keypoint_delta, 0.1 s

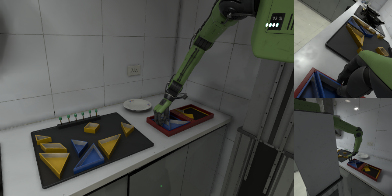R 112 502 914, 5 100 1, -82 5 -57, 0, tips 15 40 124, 24 53 125, 7 54 125, -10 43 56. Base. Camera 550, 2 36 93, 100 -6 0

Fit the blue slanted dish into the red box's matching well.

R499502499498501500498500500t501514495i498494498m499493496r500500500 B500500500
